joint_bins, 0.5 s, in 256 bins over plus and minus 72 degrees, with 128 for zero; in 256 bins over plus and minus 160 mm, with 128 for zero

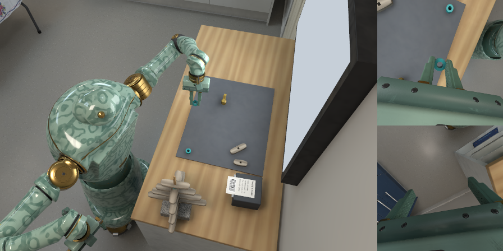R joints 78 97 -34 140 159 -130 100, 338 -366 121, 0 0 -100, 9 100 0, 110. L joints 139 87 -86 130 -103 124 -62, 383 324 174, 10 -26 -96, -94 -35 0, 22. Torso joints 145. Base. Camera 770 -401 1239, -28 47 -84, 87 49 -1

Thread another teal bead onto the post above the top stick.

128 128 128 128 128 128 128 255 132 86 130 114 144 114 146 1 128 128 128 128
